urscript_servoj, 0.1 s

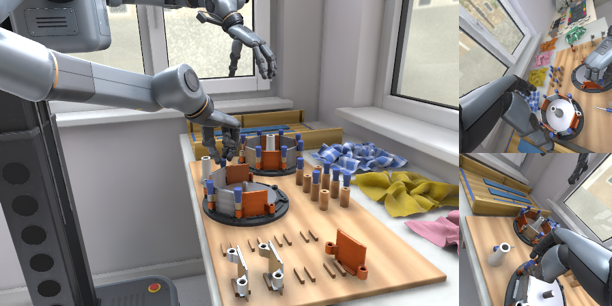R joints -24 64 -30 134 15 -34 29, 375 -210 104, 7 6 -100, 86 50 9, 12, tips 16 33 123, 25 63 125, 6 60 125, -14 43 56. L joints 76 55 -76 105 -106 47 -158, 499 -30 274, 1 -1 -100, -65 76 -1, 96, tips 17 13 122, 29 -106 123, 6 -107 125, -18 -107 121. Torso joints 757. Base. Camera 236 -916 368, 20 92 -34, 97 -23 -4
servoj([-0.4138, 1.1211, -0.5262, 2.3305, 0.2576, -0.5881, 0.5037]) # right
rq_move(223) # right
set_thumb([0.016, 0.033, 0.123]) # right
set_index([0.025, 0.063, 0.125]) # right
set_middle([0.006, 0.060, 0.125]) # right
set_ring([-0.014, 0.043, 0.056]) # right
servoj([1.3247, 0.9525, -1.3278, 1.8329, -1.8478, 0.8120, -2.7578]) # left
rq_move(0) # left
set_thumb([0.017, 0.013, 0.122]) # left
set_index([0.029, -0.106, 0.123]) # left
set_middle([0.006, -0.107, 0.125]) # left
set_ring([-0.018, -0.107, 0.121]) # left
set_torso([0.757])
set_base([0.000, 0.000, 0.0000])

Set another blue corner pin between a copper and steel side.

servoj([-0.3624, 1.1955, -0.4900, 2.3447, 0.3628, -0.5955, 0.5104]) # right
rq_move(192) # right
set_thumb([0.016, 0.026, 0.123]) # right
set_index([0.025, 0.067, 0.125]) # right
set_middle([0.006, 0.066, 0.125]) # right
set_ring([-0.014, 0.041, 0.062]) # right
servoj([1.3245, 0.9492, -1.3285, 1.8274, -1.8460, 0.8117, -2.7610]) # left
set_base([0.000, 0.000, 0.0001])
